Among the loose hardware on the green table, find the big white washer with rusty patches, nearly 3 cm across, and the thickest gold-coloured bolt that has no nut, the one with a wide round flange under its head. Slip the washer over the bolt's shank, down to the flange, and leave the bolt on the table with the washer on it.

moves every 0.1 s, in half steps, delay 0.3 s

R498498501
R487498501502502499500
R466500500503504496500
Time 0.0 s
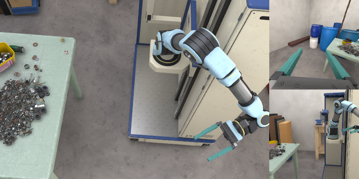C564 R571775324413518455454501589080e565718400

R439502501502506495500
R417504502502508492500
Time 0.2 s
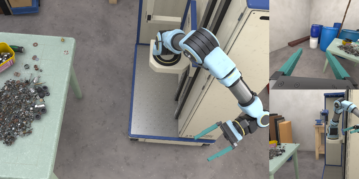C564 R570775324412518455455501589080e565717401

R403506506504512491500
R396508509506512490500
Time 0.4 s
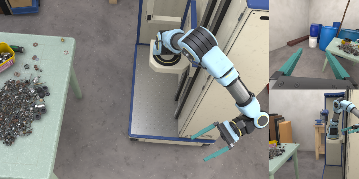C564 R563776324412520457457501590080e562716402

R390510515505512488500
R391510521503512489500
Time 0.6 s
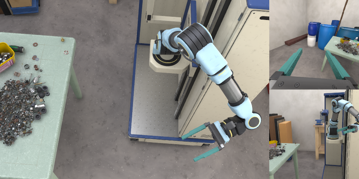C564 R553776325411524462461501592080e557714405

R393510525503512489500
R393512529503512489500
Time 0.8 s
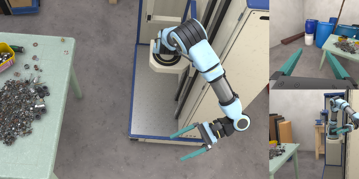C564 R541778326410529466465501594080e552711408

R393514534504512491500
R398516538504510491500
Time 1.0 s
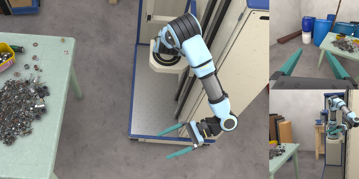C564 R529779329410532471469501595080e548709412

R398518542503510489500
R400518546503510489500
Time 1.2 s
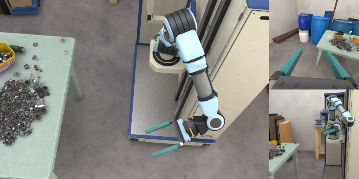C564 R517781332410536475474501596080e544707416

R404518550501510490500
R405518555502510492500
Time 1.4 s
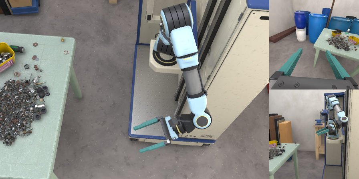C564 R506783337411540479477501597080e542705421

R406520558502510492500
R408520562502510492492
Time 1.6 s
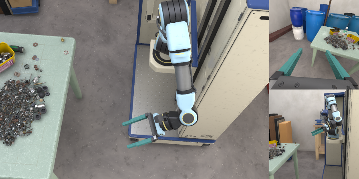C564 R495785342411543483481501598080e540704425

R413522566500508491500
R415524569500508491487
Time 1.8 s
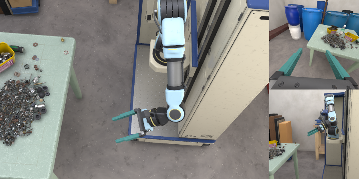C564 R485787349412546487485500599080e538703429

R419524572502510492500
R422524575502510492491
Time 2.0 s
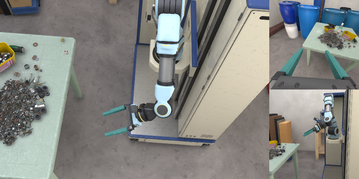C564 R473791358414549490489501599068e537702432

R426526577501508493500
R429528582501508493492
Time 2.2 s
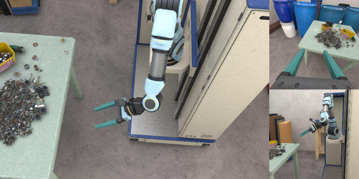C564 R466793364415552493492500600063e536701435

R433528585499508494500
R435528586500508496492
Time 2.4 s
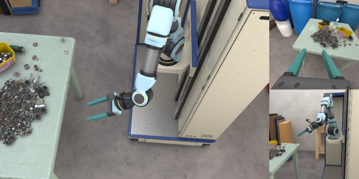C564 R456797374416555496496500600050e535701438

R440530590502506495500
R443532591501506493500
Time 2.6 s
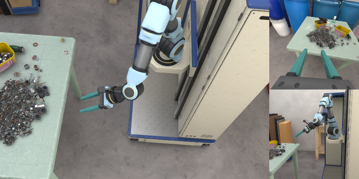C564 R450799381417556498498501600046e533700440

R448532592499506494500
R452534595500506496500
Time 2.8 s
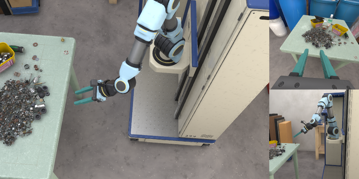C564 R444803391418558500501500600039e532700442

R457534597500506496500
R460536597500508496500e468506520
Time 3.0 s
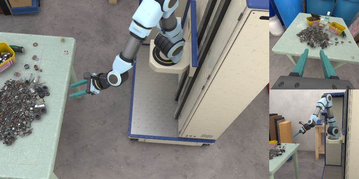C564 R438806401420560502503500600039e530700444

R464538597500506496500
R468540600500506496500
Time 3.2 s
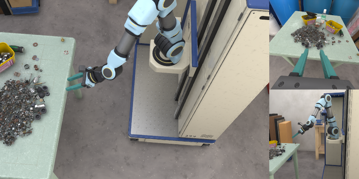C564 R433810412421561504505500600039e527701445

R473540601501506497500
R477540599501504497500
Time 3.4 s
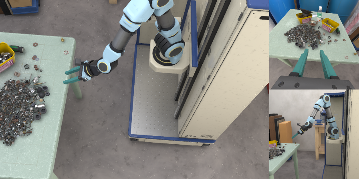C564 R429814423422563506508500600039e523702448

R482542601501504497500
R487544601499504498500
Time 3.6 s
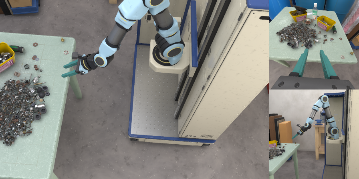C564 R426819434423564508510500599039e519703450

R491546601499504498500e450518555
R498548599501504497500e450522575
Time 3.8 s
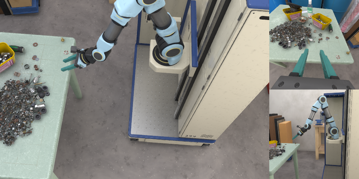C564 R424824445424565509512500599039e515704453

R502546595e453526590
R503542585500502500500e463530595
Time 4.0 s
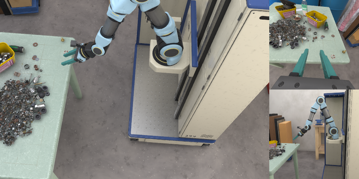C564 R423830459425565510514500599039e509706459

R505538572e474528585
R507530558500502500500e481524561
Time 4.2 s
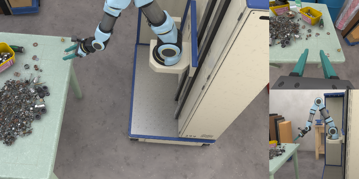C564 R423834466425566511514500599039e504709469

R506522540
R504516528
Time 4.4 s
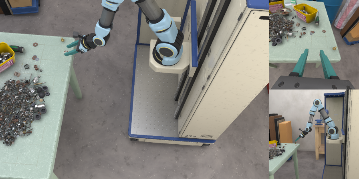C564 R424840476426566511515500599039e501712478

R504508516
hold
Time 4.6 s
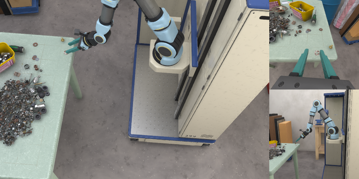C564 R424841479426566512516500599039e499714483

R500500500
hold
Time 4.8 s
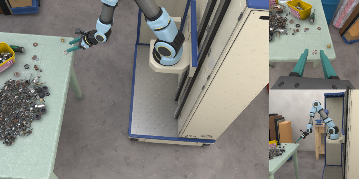C564 R425843481426566512516500599039e499715484

hold
R495506503
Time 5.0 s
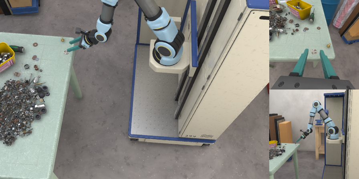C564 R425843481426566512516500599039e499715484

R484518504
R474536507
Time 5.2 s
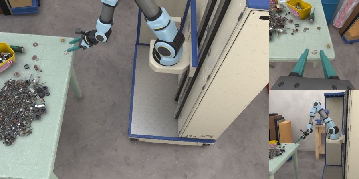C564 R425843481426566512516500599039e498715484

R468552508
R471554509
